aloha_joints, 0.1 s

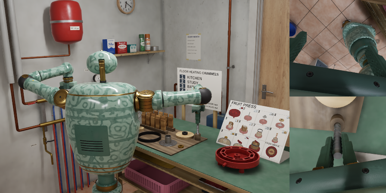R joints 106 77 -107 91 -119 101 -91, 436 -501 137, 0 -1 -100, 96 -28 0, 16. L joints 156 73 -132 117 153 -121 81, 361 376 295, 0 0 -100, 0 -100 0, 110. Torso joints 384. Base. Camera -1390 -565 714, 95 22 -21, 22 -98 -3
[2.719, 1.271, -2.312, 2.036, 2.670, -2.119, 1.410, 1.00, 1.854, 1.338, -1.870, 1.585, -2.079, 1.762, -1.592, 0.14, 0.384, 0.000, 0.000, 0.000]

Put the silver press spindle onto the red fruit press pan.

[2.720, 1.273, -2.313, 2.037, 2.671, -2.120, 1.410, 1.00, 1.894, 1.341, -1.859, 1.589, -2.102, 1.827, -1.621, 0.00, 0.384, 0.000, 0.000, 0.000]
